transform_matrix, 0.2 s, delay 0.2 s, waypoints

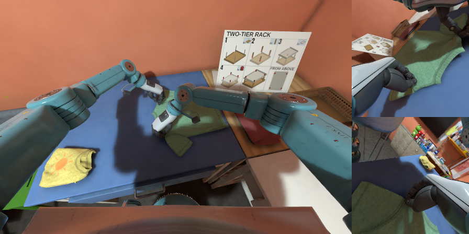R 420 54 805, 0 0 -100, -40 91 0, 0, tips 15 45 121, 21 54 124, 5 54 124. L 609 95 806, 0 -5 -100, -7 100 -5, 0, tips 14 -53 120, 23 -51 125, 4 -51 125. Base. Head 0 55. Camera 155 0 1315, 57 0 -82, 0 -100 0
right matrix: -0.915 -0.404 0.001 0.420 -0.404 0.915 0.003 0.054 -0.002 0.002 -1.000 0.805; gripper: 0.000; thumb: 0.015 0.045 0.121; index: 0.021 0.054 0.124; middle: 0.005 0.054 0.124
left matrix: -0.998 -0.069 0.004 0.609 -0.069 0.996 -0.050 0.095 0.000 -0.050 -0.999 0.806; gripper: 0.000; thumb: 0.014 -0.053 0.120; index: 0.023 -0.051 0.125; middle: 0.004 -0.051 0.125
base: 0.000 0.000 0.000
head: -0.001 0.959

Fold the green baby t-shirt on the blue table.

right matrix: -0.916 -0.401 0.000 0.420 -0.401 0.916 0.003 0.054 -0.001 0.003 -1.000 0.805; thumb: 0.020 0.069 0.108; index: 0.020 0.036 0.115; middle: 0.005 0.046 0.120
left matrix: -1.000 -0.024 0.001 0.607 -0.024 0.997 -0.078 0.093 0.001 -0.078 -0.997 0.808; gripper: 0.013; thumb: 0.013 -0.032 0.123; index: 0.024 -0.061 0.128; middle: 0.003 -0.060 0.126
base: 0.000 0.001 0.000
head: -0.015 0.956
